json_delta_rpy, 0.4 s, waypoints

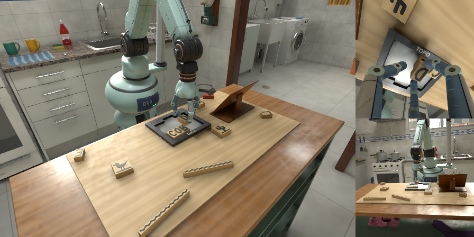R 450 -74 84, 0 -1 -100, -2 -100 1, 46, tips 0 -28 145, 29 15 147, -29 14 146. Base. Camera 943 -547 496, -64 55 -53, 66 75 -2

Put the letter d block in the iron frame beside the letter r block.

{"arm": {"position": {"x": -0.9, "y": 25.3, "z": -13.4}, "rotation": {"roll": 0.2, "pitch": 0.1, "yaw": 0.5}, "grip": 0.22, "thumb": {"thumb_x": 0.0, "thumb_y": 0.4, "thumb_z": -0.2}, "index": {"index_x": -5.7, "index_y": -1.1, "index_z": -1.1}, "middle": {"middle_x": 5.7, "middle_y": -1.1, "middle_z": -1.1}}, "base": {"forward": 0.0, "left": -0.1, "turn_left": 0.0}}
